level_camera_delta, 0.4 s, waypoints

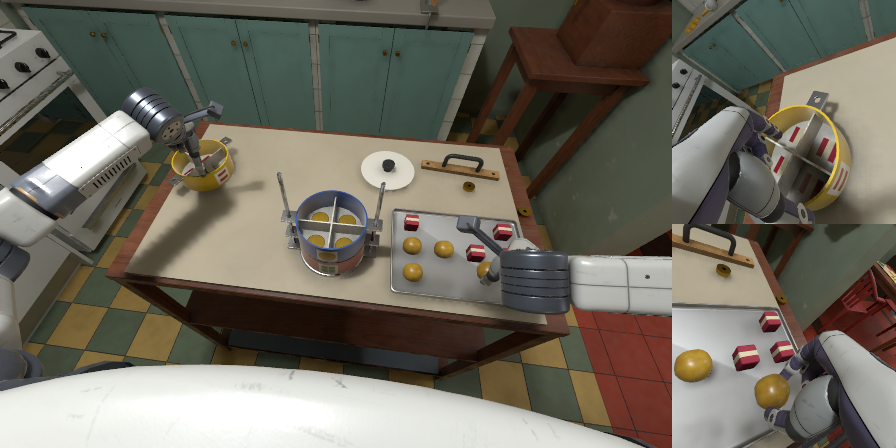R 306 518 239, -3 99 10, 78 -4 63, 20, tips 15 22 124, 15 69 126, 7 45 62, -10 42 56, -22 41 51. L -343 511 545, 1 100 0, 38 0 -93, 60, tips 15 4 125, 15 -98 126, 6 -43 74, -10 -40 66, -21 -39 59. Base. Head 7 56. Camera 603, 0 83 56, 100 0 0

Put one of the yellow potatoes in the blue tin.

R366469531500501500485t500509498i501490498m500500500r500500500l500500500 L500500500500500500499t501499500i500500500m500500499r500500500l500500500 E501500
